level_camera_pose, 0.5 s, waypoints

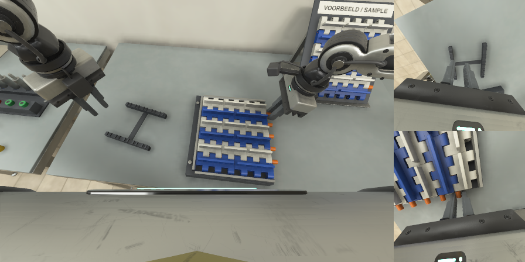R 232 387 259, -17 98 2, 12 0 99, 13. L -251 309 227, 0 100 0, 62 0 78, 21. Base. Head 0 63. Camera 431, 0 89 46, 100 0 0
R558597315483598502512500599013 L437577307500600500562500578021 B500500500 E500500

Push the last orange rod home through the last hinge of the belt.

R558594315483598502512500599021 E500499
